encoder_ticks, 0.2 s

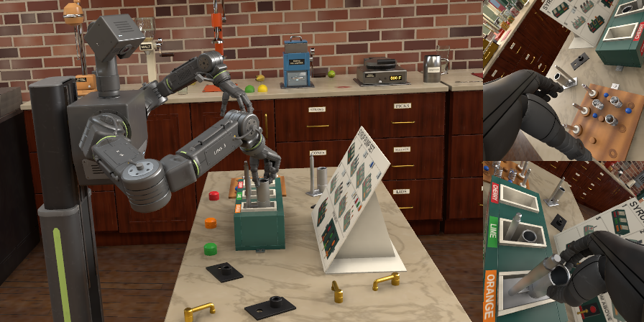R joints 64 62 -52 115 90 -70 -1, 480 -191 969, -3 6 -100, 64 77 3, 27, tips 13 19 104, 20 59 105, 5 58 105, -8 34 48, -18 34 43. L joints 144 94 -116 125 102 -77 3, 393 330 1054, 0 0 -100, -85 53 0, 81, tips 13 10 103, 18 -89 104, 3 -90 105, -11 -90 102, -24 -88 86. Torso joints 648. Base. Camera 486 -1825 1448, -3 97 -25, 100 2 -5
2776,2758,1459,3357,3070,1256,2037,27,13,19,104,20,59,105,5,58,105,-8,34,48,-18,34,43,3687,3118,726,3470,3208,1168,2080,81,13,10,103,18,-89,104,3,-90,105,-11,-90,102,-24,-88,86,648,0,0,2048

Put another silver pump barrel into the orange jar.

2763,2743,1440,3349,3043,1255,2040,12,15,43,96,18,46,101,5,47,101,-8,34,48,-18,34,43,3687,3119,727,3470,3208,1168,2080,81,13,10,103,18,-89,104,3,-90,105,-11,-90,102,-24,-88,86,648,0,0,2048
